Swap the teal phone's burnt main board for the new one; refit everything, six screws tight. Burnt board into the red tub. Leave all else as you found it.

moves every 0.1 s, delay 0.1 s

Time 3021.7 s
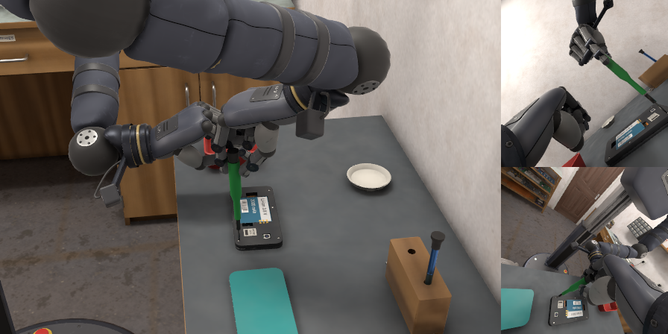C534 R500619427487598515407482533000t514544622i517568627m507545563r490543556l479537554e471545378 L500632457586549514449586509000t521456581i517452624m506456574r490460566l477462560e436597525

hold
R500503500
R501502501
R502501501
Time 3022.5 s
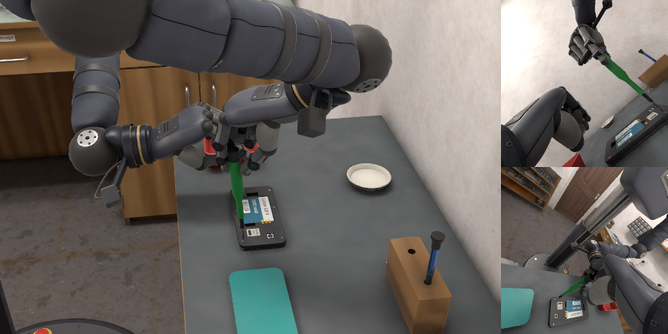C534 R500618427487598515407483533000t514544622i517568627m507545563r490543556l479537554e471544378 L500632456586549514449586509000t521456581i517452624m506456574r490460566l477462560e436597526

hold
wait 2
R500501500
hold
hold
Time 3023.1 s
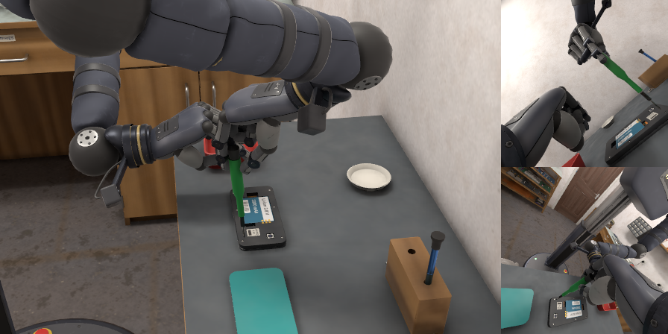C534 R500618427487598515407483533000t514544622i517568627m507545563r490543556l479537554e471544378 L500632456586549514449586509000t521456581i517452624m506456574r490460566l477462560e436597526

hold
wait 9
R500497500
R500495500
R500493500
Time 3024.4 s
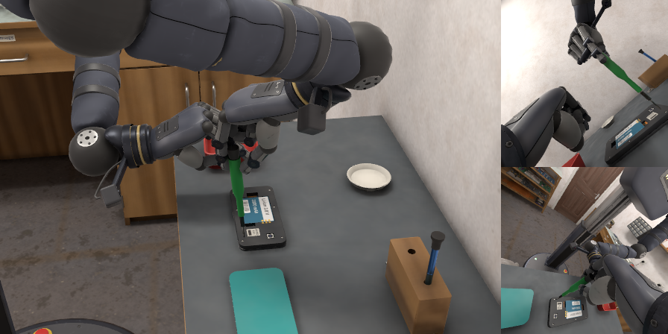C534 R500617427487598515407483533000t514544622i517568627m507545563r490543556l479537554e471544377 L500632456586549514449586509000t521456581i517452624m506456574r490460566l477462560e436597525

R500493500
R500495500
hold
hold
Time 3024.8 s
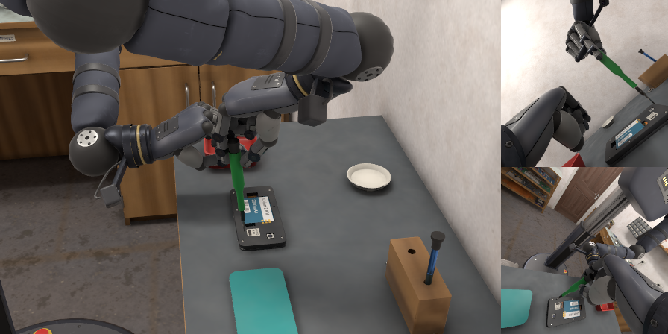C534 R500615427487598515407483533000t514544622i517568627m507545563r490543556l479537554e471543377 L500632456586549514449586509000t521456581i517452624m506456574r490460566l477462560e436597525

hold
hold
hold
hold
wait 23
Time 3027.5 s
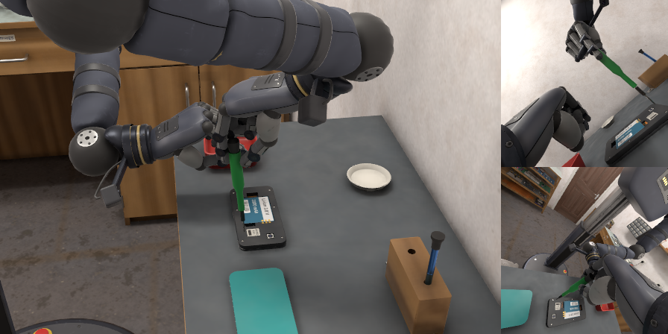C534 R500615427487598515407483533000t514544622i517568627m507545563r490543556l479537554e471543377 L500632456586549514449586509000t521456581i517452624m506456574r490460566l477462560e436597525

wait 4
Rt502510496i500489498m500499502r500499502l500501502
Rt501500500i499485496m499499511r500497509l500502505
Rt502508497i501477493m499499508r500498507l500502502
Rt503515494i503472490m500500502r500500502l501501499
Rt503520491i504477492m500500497r500500497
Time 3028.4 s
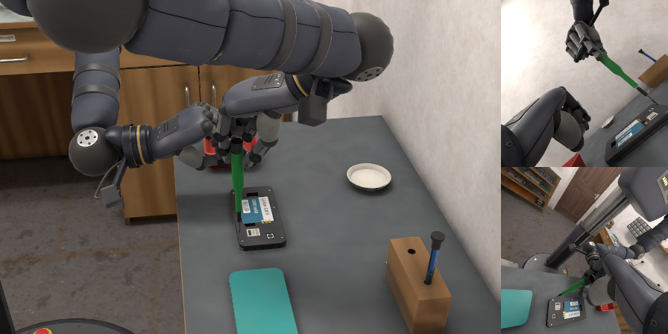C534 R500615427487598515407483533000t515539624i515564626m506543570r490540563l479539557e471543377 L500632456586549514449586509000t521456581i517452624m506456574r490460566l477462560e436597525

Rt502522491i503479493r500500497l501501498
Rt502520492m500500497r500501497l500500498
Rt502519492m500500497r500501497l500500498
hold
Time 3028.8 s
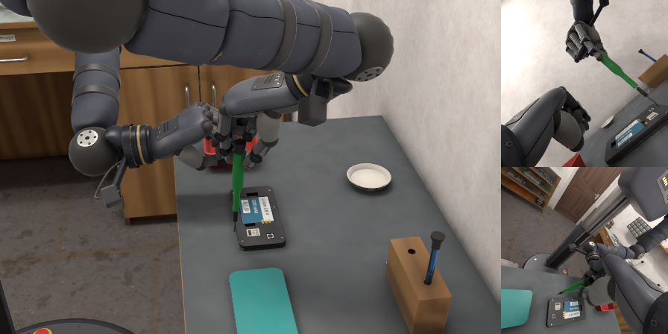C534 R500615427487598515407483533000t515540624i515564626m507543567r490541560l479540555e471543377 L500632456586549514449586509000t521456581i517452624m506456574r490460566l477462560e436597525

Rt502520491i504479492m500501498r500501498l500501498
hold
hold
Rt501519492m500501499r500501499l500501499
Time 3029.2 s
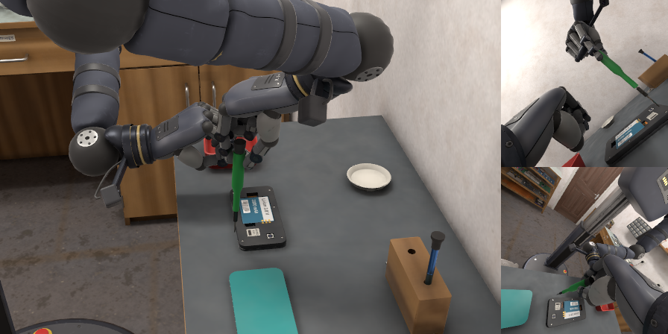C534 R500615427487598515407483533000t514540623i516564626m507544564r490542557l478540552e471543377 L500632456586549514449586509000t521456581i517452624m506456574r490460566l477462560e436597525

hold
hold
hold
hold
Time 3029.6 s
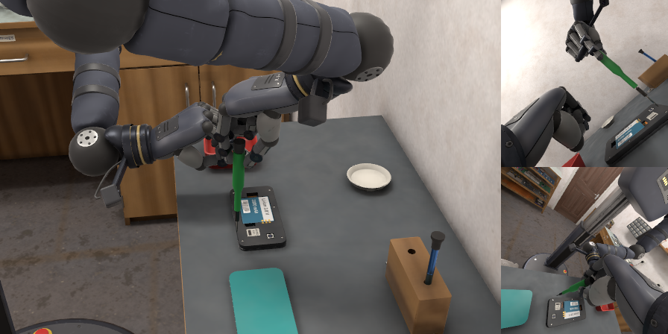C534 R500615427487598515407483533000t513540623i516564626m507545563r490543556l478541551e471543377 L500632456586549514449586509000t521456581i517452624m506456574r490460566l477462560e436597525

hold
hold
hold
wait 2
Rt504519492i502480493
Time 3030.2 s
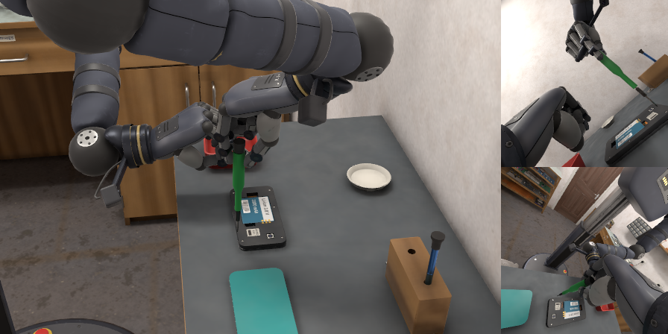C534 R500615427487598515407483533000t512540623i516564626m507545563r490543556l478541551e471543377 L500632456586549514449586509000t521456581i517452624m506456574r490460566l477462560e436597525

hold
hold
hold
hold
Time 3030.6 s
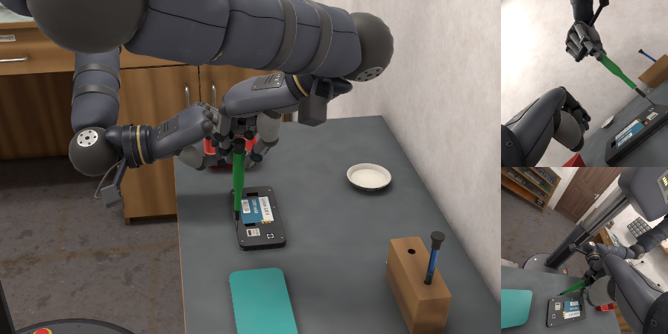C534 R500615427487598515407483533000t512540623i515564626m507545563r490543556l478541551e471543377 L500632456586549514449586509000t521456581i517452624m506456574r490460566l477462560e436597525

hold
hold
hold
hold
hold
hold
Rt504520491
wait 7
Rt504521491l501499502
hold
hold
Rl501499501
Rl501498501
hold
hold
hold
hold
Rt503504499i501490497m500498510r500497509l500501505
Rt504512496i503482494m500498508r500498506l500501503
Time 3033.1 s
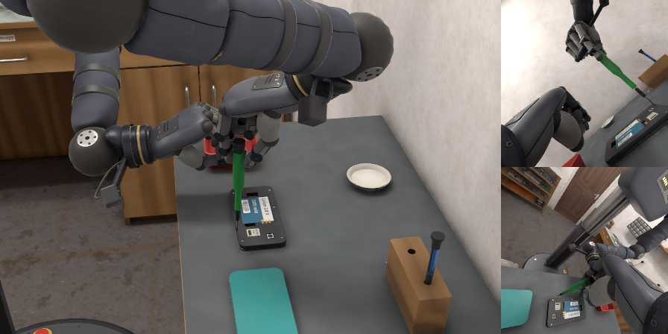C534 R500615427487598515407483533000t512540623i515564626m507545563r490543556l479538554e471543377 L500632456586549514449586509000t521456581i517452624m506456574r490460566l477462560e436597525

Rt505519492i505475490m500499503r500499502l500502500
Rt503522491i504477491m500500497l501501498
Rl501501498
Rt504522491m500500497r500500497l500500498
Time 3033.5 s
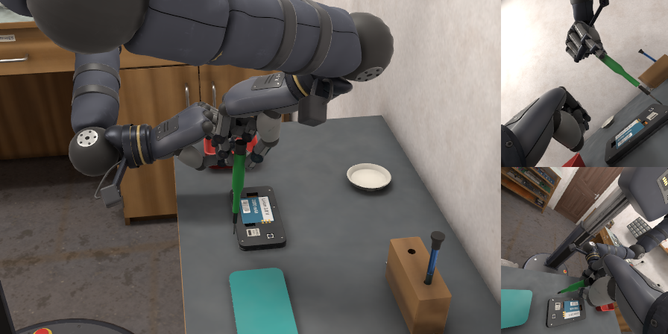C534 R500615427487598515407483533000t513539624i518562626m507543568r490541560l479540555e471543377 L500632456586549514449586509000t521456581i517452624m506456574r490460566l477462560e436597525

hold
Rt506521491m500500497l500500498
Ri504479492m500501498r499501498l500501498
hold
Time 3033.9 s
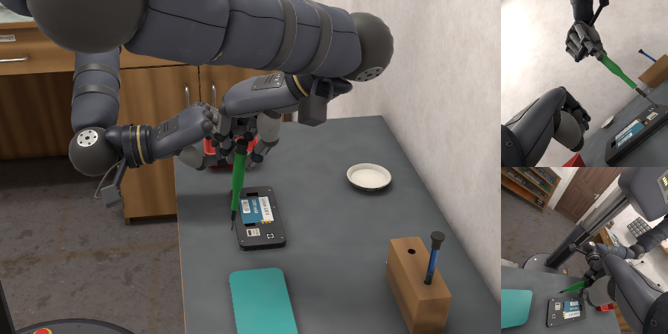C534 R500615427487598515407483533000t513538624i515562625m507544564r490541557l479540553e471543377 L500632456586549514449586509000t521456581i517452624m506456574r490460566l477462560e436597525

hold
Rt504522491m500501499r500501499l500501499
hold
hold
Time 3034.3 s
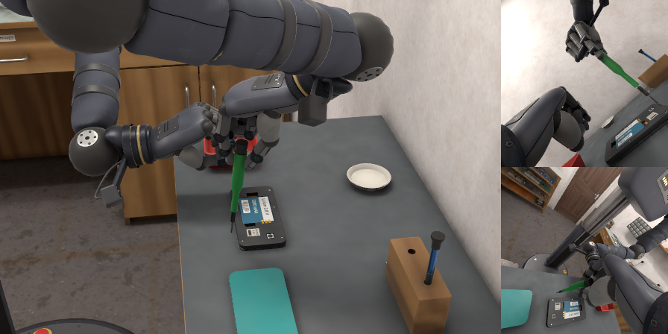C534 R500615427487598515407483533000t514538624i517562625m507545563r490542556l478542551e471543377 L500632456586549514449586509000t521456581i517452624m506456574r490460566l477462560e436597525

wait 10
Rr500501500l501498501
hold
hold
Rl501499502
Rl501499502
hold
hold
hold
hold
R502500501501489498500e507495508 L500500500500498500500
R504500501502478496500 L501500499500496500500
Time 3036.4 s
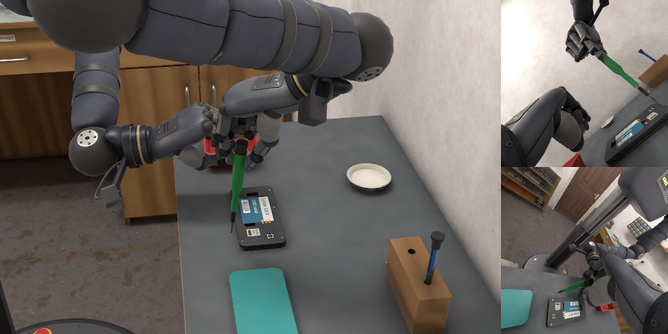C534 R501615427487598515405483528000t514538624i517562625m507545563r490543556l479539554e472542378 L500632456586549515449586509000t521456581i517452624m506456574r490460566l477462560e436597525

R504501502502474495500
R501503502501474495500
R497504502501474495500
R495504501500476495500e506493508
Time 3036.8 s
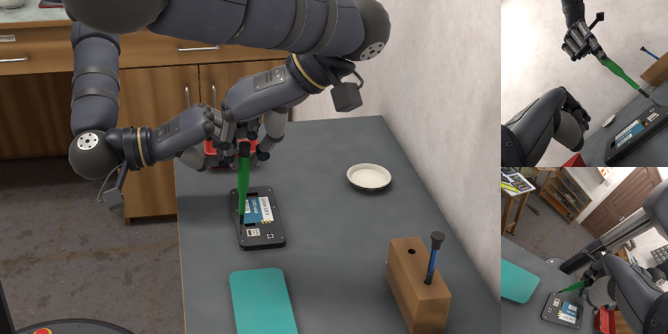C534 R502616428489599513401490494000t514538624i517562625m507545563r490543556l479539554e475541383 L501632456585549517449586507000t521456581i517452624m506456574r490460566l477462560e436597523

R496502501500485497500e504494505
R499500500500494499500e501499502
R500500500500499500500
hold
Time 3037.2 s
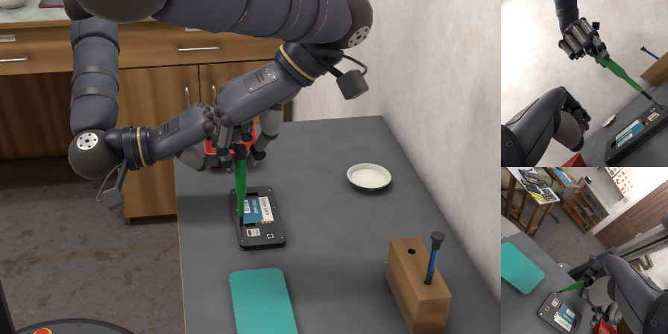C534 R500617428490599511403493475000t514538624i517562625m507545563r490543556l479539554e476540385 L501632456585549517449586507000t521456581i517452624m506456574r490460566l477462560e436596523

R500500500
R500502500
R500503500
R500503500
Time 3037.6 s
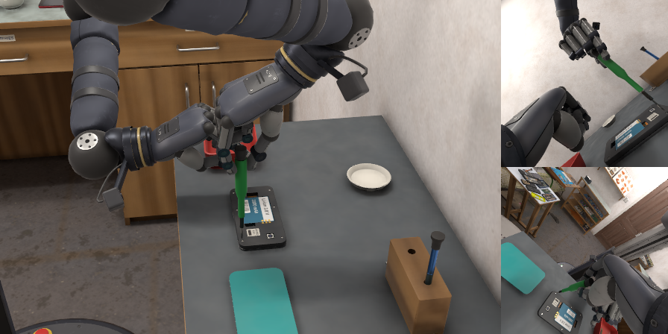C534 R501618428490599511403493476000t514538624i517562625m507545563r490543556l479539554e476540385 L501632456585549517449586507000t521456581i517452624m506456574r490460566l477462560e436596523

hold
hold
R500500500
hold
R500500500
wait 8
R500499501
hold
hold
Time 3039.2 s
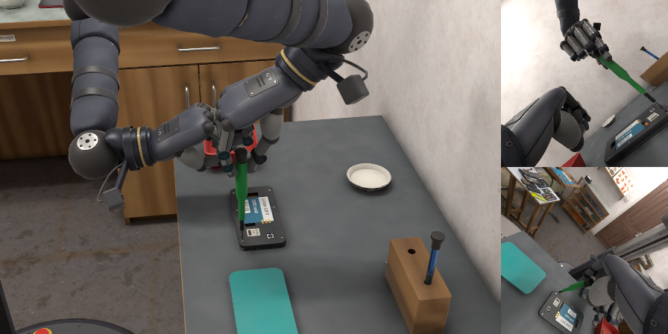C534 R501618428490599511403493476000t514538624i517562625m507545563r490543556l479539554e476541385 L501632456585549517449586507000t521456581i517452624m506456574r490460566l477462560e436596523

R500500500
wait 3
R500500500
hold
hold
R500501500
R500503500
hold
hold
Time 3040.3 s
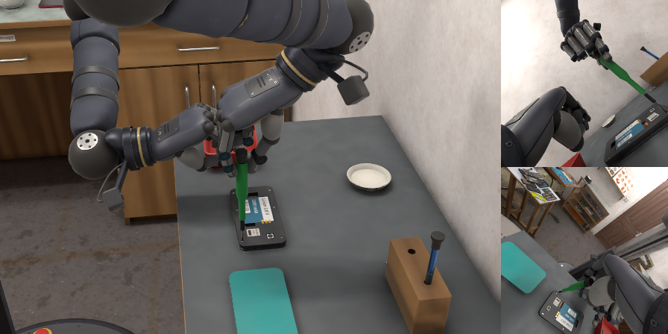C534 R501619428490599511403493476000t514538624i517562625m507545563r490543556l479539554e476541385 L501632456585549517449586507000t521456581i517452624m506456574r490460566l477462560e436596523

R500503500
R500504499
R500505499
R500506498
R500506498500503500500
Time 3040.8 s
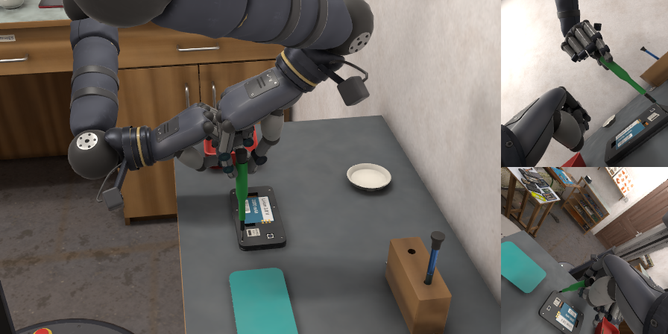C534 R501619428490599511403493476000t513539624i517562625m507545563r490543556l479539554e476541385 L500632456585549517449586507000t521456581i517452624m506456574r490460566l477462560e436596523

R499505499500507500500
R499505499500512500500
R499506498500515500500
R499505498500513500500
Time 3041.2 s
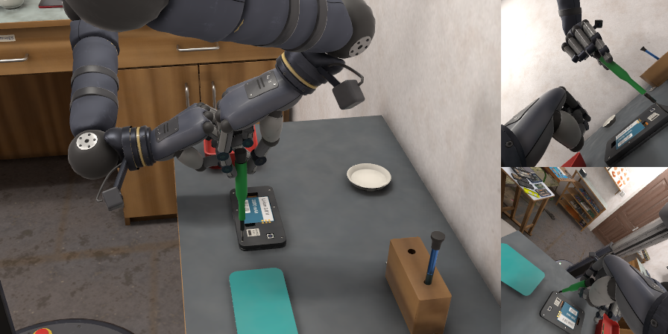C534 R501619428492599512401493488000t512539623i517562625m507545563r490543556l479539554e475542382 L500632456585549517449586507000t521456581i517452624m506456574r490460566l477462560e436596523

R500505499500510500500
Rl500499501
hold
hold
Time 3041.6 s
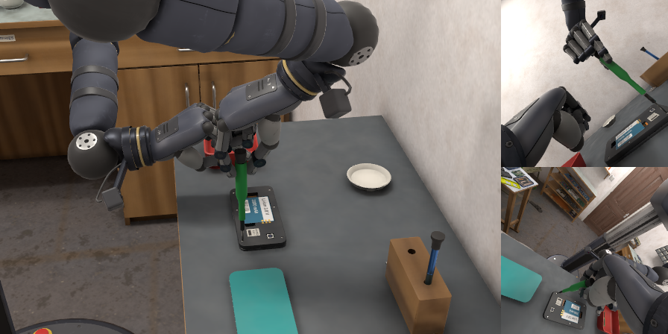C534 R501619427493599513400493499000t511539623i517562625m507545563r490543556l479539554e474543381 L500632456585549517449586507000t521456581i517452624m506456574r490460566l477462560e436596523

hold
Ri502483494
R499505499500502500500i501487496
R499505499500505500500e499499497
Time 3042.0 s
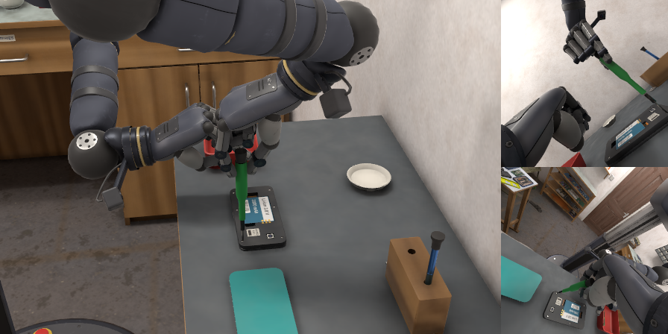C534 R501619427493599513400493499000t511539623i517562625m507545563r490543556l479538554e474543381 L500632456585549517449586507000t521456581i517452624m506456574r490460566l477462560e436596523

R499505499500508500500
R500505498500512499500
R499505498500514500500
R499505499500513500500i500491498
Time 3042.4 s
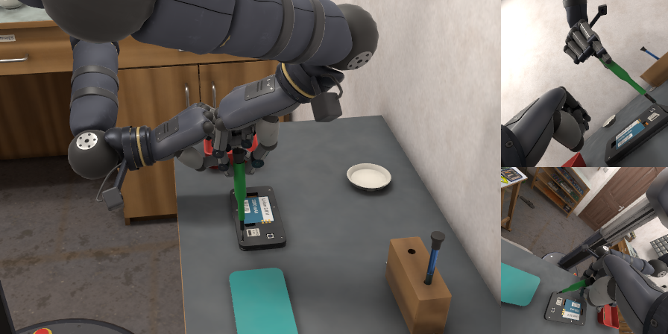C534 R501619427495599513401493511000t511540623i517564626m507545563r490543556l479538554e472542378 L500632456585549517449586507000t521456581i517452624m506456574r490460566l477462560e436597523

R500505499500509500500
R500505499500505500500i501490497
Rt504517493i501487497
hold
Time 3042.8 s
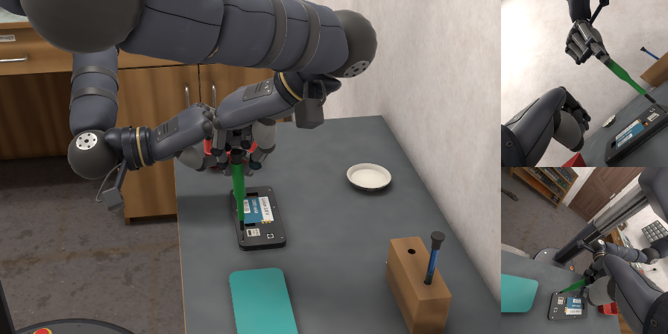C534 R500619427497599514403493524000t513542623i517567626m507546563r490543556l479538554e470543376 L500632456585549517449586507000t521456581i517452624m506456574r490460566l477462560e436597523

hold
R500504500
R501502500
R501501501
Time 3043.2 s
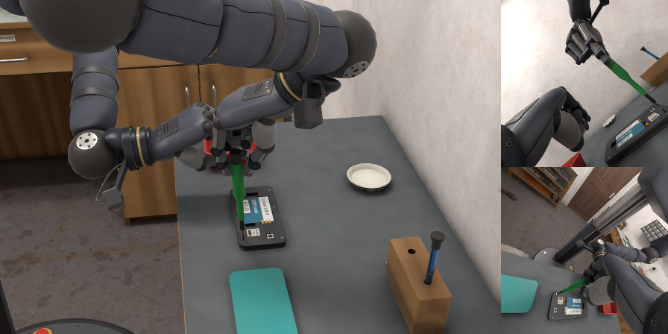C534 R500619427496599514403493524000t514542623i517567627m507546563r490543556l479538554e470543375 L500632456585549517449586507000t521456581i517452624m506456574r490460566l477462560e436597523

R501500501
R501497501i500488497 L500500500
R500496500i501488497
R500497500
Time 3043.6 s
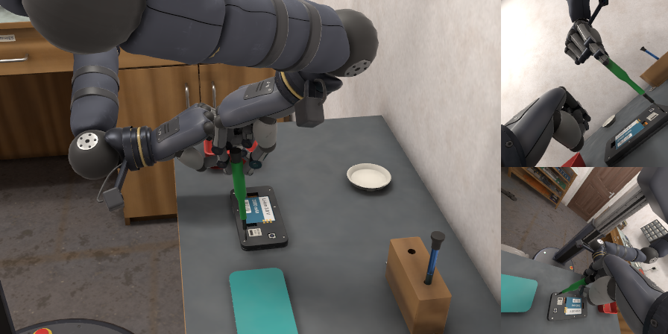C534 R501618427496599514403493524000t514543622i517568627m507545563r490543556l479538554e470542376 L501632456585549517449586507000t521456581i517452624m506456574r490460566l477462560e436597523

hold
Rt503514494
hold
hold
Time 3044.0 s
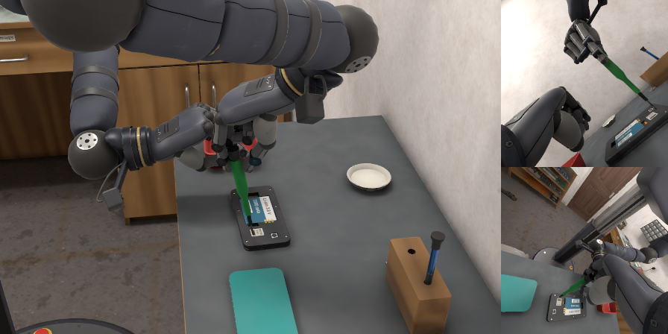C534 R501618427497599514403493524000t514544622i517568627m507545563r490543556l479538554e470542375 L501632456585549517449586507000t521456581i517452624m506456574r490460566l477462560e436597523

R499501500
hold
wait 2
R500498501
R500495501
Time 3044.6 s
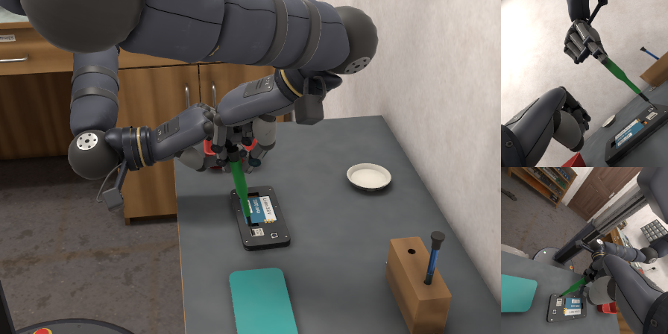C534 R501618427497599514403493524000t514544622i517568627m507545563r490543556l479538554e470542375 L501632456585549517449586507000t521456581i517452624m506456574r490460566l477462560e436597523

R500492500
R500492500
R500495500
hold
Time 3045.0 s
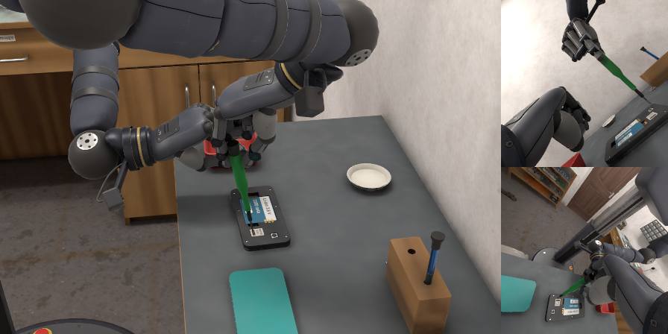C534 R501615428497599514403493524000t514544622i517568627m507545563r490543556l479538554e470541374 L501632456585549517449586507000t521456581i517452624m506456574r490460566l477462560e436597523

hold
Rt501497501i498490497m499498511r500497510l500501505
Rt502505498i500482494m499498509r500497508l500501503
Rt503514494i502474491m500499505r500499504l500502500
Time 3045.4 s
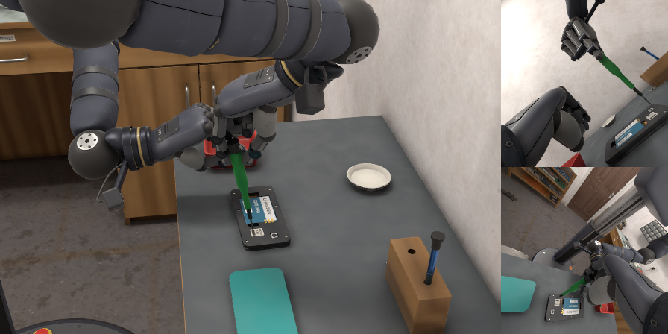C534 R501615428497599514403493524000t514541623i516567626m506543568r490541561l478538557e470541374 L501632456585549517449586507000t521456581i517452624m506456574r490460566l477462560e436597523

Rt503522490i504475491m500500497r500500497l501501497
Rt503523490i504477492r500500497
Rm500500497r500500497l501501498
Ri502478492m500500497r500500497l500501498
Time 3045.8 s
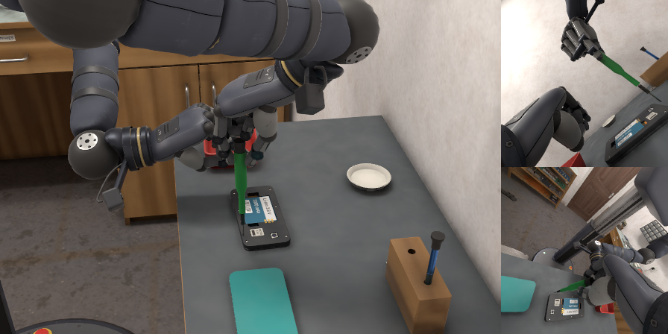C534 R501615428497599514403493524000t514540623i518564626m506543568r490541561l479540555e470541374 L501632456585549517449586507000t521456581i517452624m506456574r490460566l477462560e436597523

Rm500500497l500501498
Rr500501497l500501498
Rt504521491m500501498l500501498
hold
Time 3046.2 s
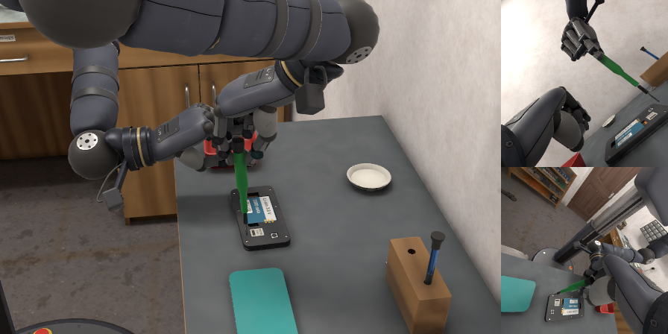C534 R501615428497599514403493524000t513540623i517564626m506543565r490541558l479541553e470541374 L501632456585549517449586507000t521456581i517452624m506456574r490460566l477462560e436597523

hold
Rm500501499r499501499
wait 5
Rt505522490
hold
hold
hold
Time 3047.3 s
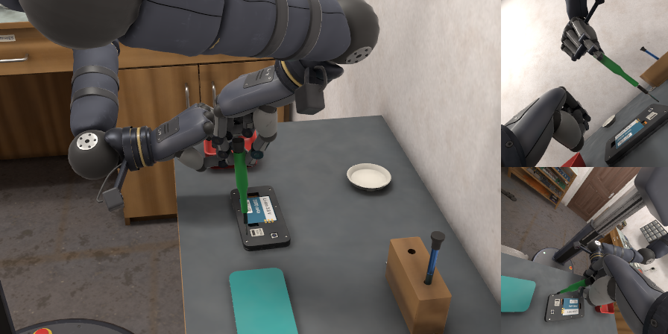C534 R501615428497599514403493524000t513540623i517564626m506545563r490542556l478542551e470541374 L501632456585549517449586507000t521456581i517452624m506456574r490460566l477462560e436597523

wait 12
Ri502479493
hold
hold
Rt505523489i502478492
hold
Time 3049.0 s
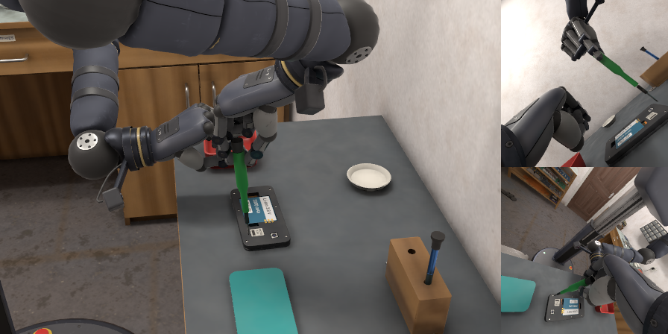C534 R501615428497599514403493524000t513541623i516565626m506545563r490542556l478542551e470541374 L501632456585549517449586507000t521456581i517452624m506456574r490460566l477462560e436597523

Rt505522490i503477492
hold
hold
hold
